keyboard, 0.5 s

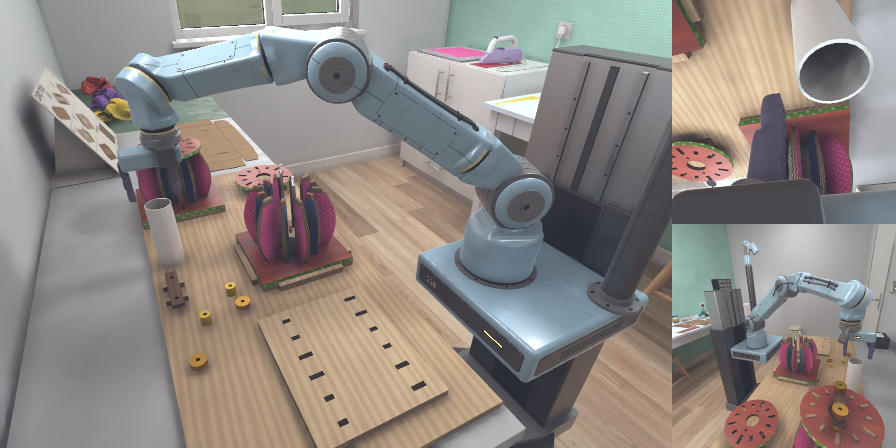R -320 359 717, 0 100 0, -89 0 -45, 68. Base. Camera 540, 0 53 85, 100 0 0

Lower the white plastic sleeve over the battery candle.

> a1 f27 s2 x1
